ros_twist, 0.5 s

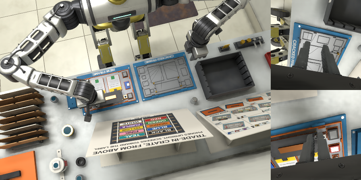R 402 -204 34, 0 0 -100, -1 -100 0, 8. L 310 255 111, 0 0 -100, 100 -1 0, 25. Base. Camera 668 -67 989, -29 5 -96, 25 97 -2

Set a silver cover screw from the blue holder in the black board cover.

right_twist: {linear: {x: 0.001, y: 0.000, z: -0.005}, angular: {x: 0.00, y: 0.00, z: 0.00}}
right_gripper: {position: 0.007}
left_twist: {linear: {x: 0.000, y: 0.000, z: 0.000}, angular: {x: 0.00, y: 0.00, z: 0.00}}
left_gripper: {position: 0.025}
cmd_vel: {linear: {x: 0.000, y: 0.000}, angular: {z: 0.000}}
